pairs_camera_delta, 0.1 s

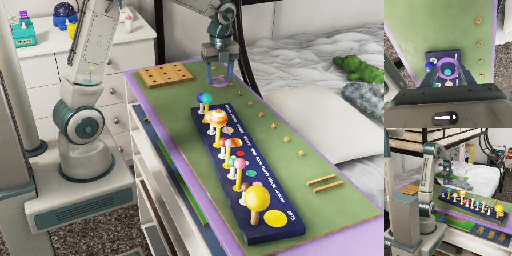R 88 -159 1332, 1 83 56, 97 -13 18, 58. Base. Camera 754, -1 -83 -56

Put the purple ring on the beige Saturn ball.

position x=-10 y=+8 z=-53 rotation rx=-0.2 ry=-0.1 rz=+0.2 grip=-4 | base forward=+0 left=+0 turn_left=+0.0
